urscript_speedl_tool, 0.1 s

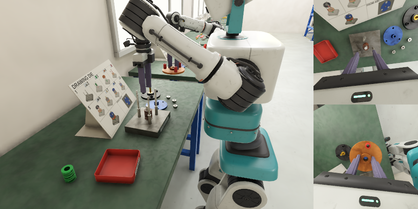R 81 334 1088, 0 100 0, 63 0 -77, 44. L -66 348 834, 0 100 0, 35 0 94, 54. Base. Camera 1394, -2 47 88, 100 5 0

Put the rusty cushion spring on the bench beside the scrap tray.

speedl(in_tool([0.000, 0.000, 0.000, 0.00, 0.00, 0.00]), a=5) # right
rq_move(188) # right
speedl(in_tool([0.000, 0.002, 0.134, 0.00, 0.00, 0.00]), a=5) # left
rq_move(148) # left
set_base([0.000, 0.000, 0.00])
